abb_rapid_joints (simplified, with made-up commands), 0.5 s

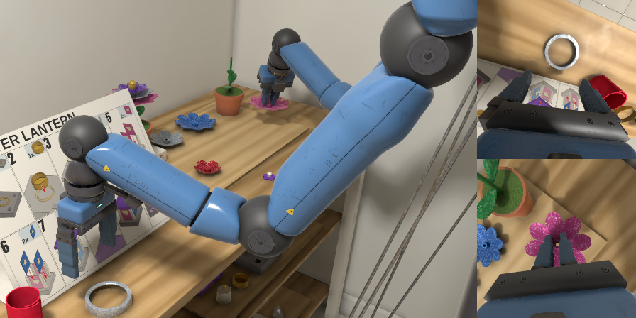R joints 31 25 85 -8 -87 -163, 569 -545 93, 27 -32 -90, -76 -65 0, 16. L joints 13 24 92 0 -115 -13, 551 324 89, 0 0 -100, 0 100 0, 94. Torso joints 663. Base. Camera -2 991 720, 35 -82 -45, -90 -42 7
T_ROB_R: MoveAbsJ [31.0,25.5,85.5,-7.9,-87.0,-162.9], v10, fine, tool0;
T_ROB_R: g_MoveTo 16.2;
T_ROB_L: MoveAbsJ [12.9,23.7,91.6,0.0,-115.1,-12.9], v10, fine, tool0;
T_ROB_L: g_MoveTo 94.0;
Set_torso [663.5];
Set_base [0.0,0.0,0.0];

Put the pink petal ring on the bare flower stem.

T_ROB_R: MoveAbsJ [32.1,38.0,82.3,-6.7,-95.9,-166.8], v300, fine, tool0;
T_ROB_R: g_MoveTo 10.3;
Set_base [0.0,0.1,0.0];
